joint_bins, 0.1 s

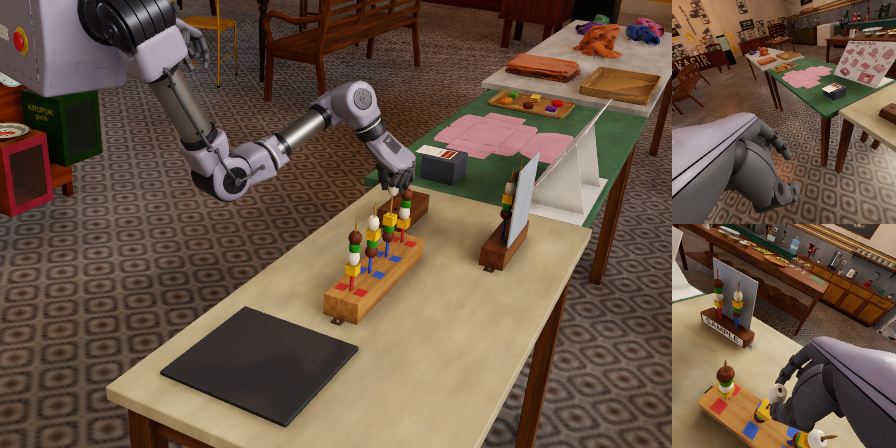R joints 22 2 91 -21 -88 64, 572 -344 225, 16 18 -97, 44 -89 -10, 10, tips 15 29 124, 22 62 125, 5 44 63, -12 42 56, -28 39 51. L joints 18 40 108 46 -82 35, 549 400 333, 4 -37 -93, -97 -23 6, 18, tips 15 -24 124, 22 -69 126, 5 -44 74, -11 -40 66, -27 -38 59. Torso joints 590. Base. Camera -579 -1373 857, 62 65 -43, 74 -67 6

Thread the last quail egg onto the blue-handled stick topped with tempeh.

125 128 123 128 136 131 0 128 128 128 128 128 128 128 128 128 128 128 128 128 128 128 128 128 128 128 128 128 47 128 128 128 128 128 128 128 128 128 128 128 128 128 128 128 128 128 128 128
